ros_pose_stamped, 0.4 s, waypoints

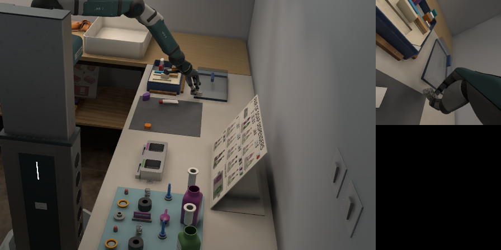R 511 -557 71, -15 -37 -92, 92 -39 0, 2, tips 16 34 124, 16 59 125, 6 45 63. Base. Camera -1446 -551 1026, 86 1 -51, 6 -99 10
pose: {position: {x: 0.5108, y: -0.5567, z: 0.0709}, orientation: {x: 0.815, y: 0.542, z: -0.168, w: 0.113}}
gripper: {position: 0.0025}
thumb: {thumb_x: 0.0156, thumb_y: 0.0343, thumb_z: 0.1240}
index: {index_x: 0.0157, index_y: 0.0588, index_z: 0.1251}
middle: {middle_x: 0.0065, middle_y: 0.0448, middle_z: 0.0631}
base: {forward: 0.0000, left: 0.0000, turn_left: 0.000}

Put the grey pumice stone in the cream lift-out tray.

pose: {position: {x: 0.5156, y: -0.5513, z: 0.0827}, orientation: {x: 0.813, y: 0.546, z: -0.167, w: 0.113}}
gripper: {position: 0.0000}
thumb: {thumb_x: 0.0166, thumb_y: 0.0453, thumb_z: 0.1210}
index: {index_x: 0.0177, index_y: 0.0488, index_z: 0.1221}
middle: {middle_x: 0.0064, middle_y: 0.0448, middle_z: 0.0631}
